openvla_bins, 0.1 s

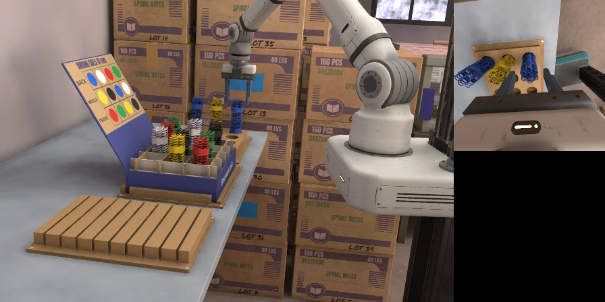R 36 -176 1706, -4 96 28, 98 9 -15, 58. Base. Camera 447, 4 -96 -28

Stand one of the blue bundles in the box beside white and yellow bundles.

128 133 129 128 128 128 135 128 128 128
